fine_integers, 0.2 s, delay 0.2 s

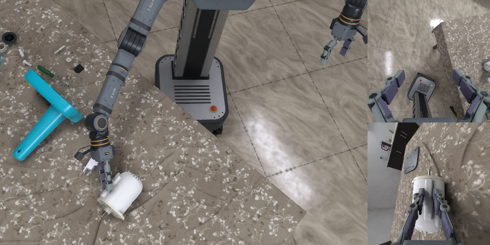R 747 -450 100, 84 13 -53, -40 -52 -76, 21. L 423 336 426, 39 -3 -92, 48 -85 23, 106. Camera 1162 -366 1549, -41 13 -90, 7 99 11
74676,-44978,10028,-20825,10701,-10422,2083,42274,33583,42580,28420,8001,5651,10600

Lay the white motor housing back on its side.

74909,-44989,9742,-20820,10768,-10451,4618,42421,33476,42597,28423,8001,5658,10600
